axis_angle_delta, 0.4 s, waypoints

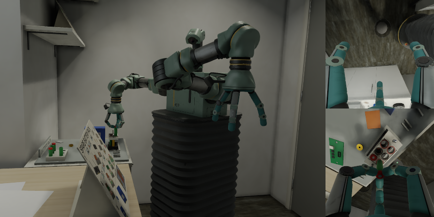R 257 -412 137, 0 -1 -100, -97 25 0, 13, tips 0 -14 131, 13 7 131, -13 7 131. L 330 500 334, 0 0 -100, 0 -100 0, 142, tips 0 82 147, 71 -41 147, -71 -41 147. Base. Camera 971 996 470, -59 -79 -13, -80 60 3

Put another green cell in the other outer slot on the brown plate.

right position: 0.0 0.0 -0.4; gripper: 0.0; thumb: 0.0 0.9 -0.6; index: -1.4 -0.6 -1.0; middle: 1.3 -0.7 -1.0
left rotation: 0.22 -0.97 -0.05 0.1
base: 0.0 0.0 0.0
